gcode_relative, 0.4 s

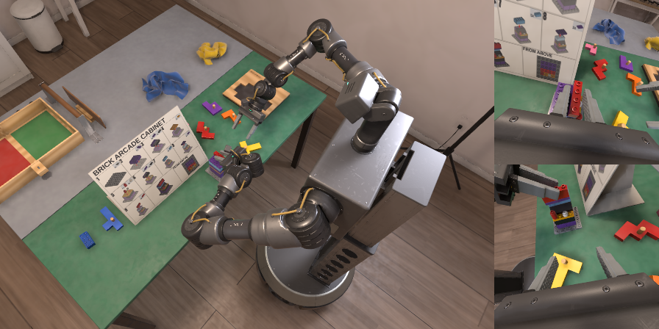R 522 -107 95, 9 70 -70, 99 -13 0, 72. L 519 60 119, 82 -10 -56, -12 -99 0, 24. Base. Camera 67 609 1297, 25 -43 -87, -84 -55 3

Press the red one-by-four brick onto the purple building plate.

T2 G91 G1 X0.0 Y-0.5 Z40.3 A0.0 B0.0 C0.0 S50.5
